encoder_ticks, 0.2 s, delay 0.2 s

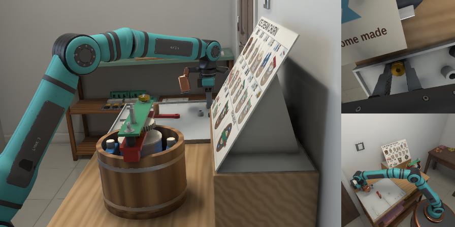R joints -60 32 70 0 78 -135, 515 778 821, -1 0 -100, 25 -97 0, 26. Camera 930 -628 1284, -37 87 -32, 93 37 -7
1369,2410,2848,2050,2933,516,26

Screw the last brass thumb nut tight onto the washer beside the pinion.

1394,2346,2878,2050,2967,515,0
